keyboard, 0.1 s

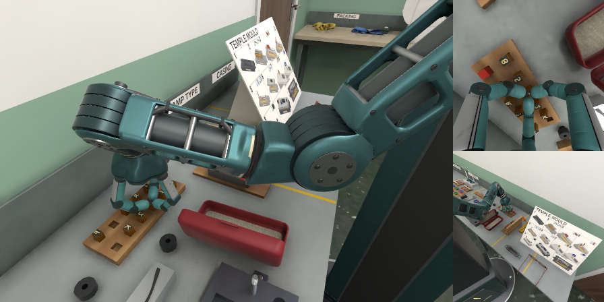R -146 373 333, 0 100 0, 7 0 -100, 11, tips 0 -14 135, 12 7 135, -12 7 136. Base. Camera 395, 0 59 81, 100 0 0

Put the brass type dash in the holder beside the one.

> r1 x11 middle 1 0 0
